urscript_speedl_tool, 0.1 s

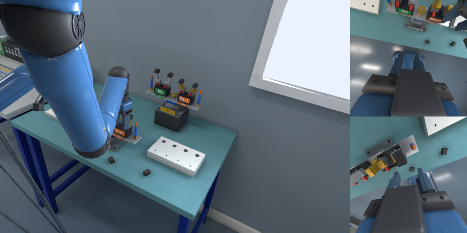R -172 603 834, 2 100 2, 75 0 -66, 49. L -356 525 769, 15 94 31, 90 1 -44, 30. Base. Camera 779, 5 55 84, 100 -10 0

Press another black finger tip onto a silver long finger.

speedl(in_tool([-0.100, 0.020, 0.150, -0.02, -0.28, 0.40]), a=5) # right
rq_move(121) # right
speedl(in_tool([0.000, 0.000, 0.000, 0.00, 0.00, 0.00]), a=5) # left
rq_move(173) # left
set_base([0.000, 0.000, 0.00])
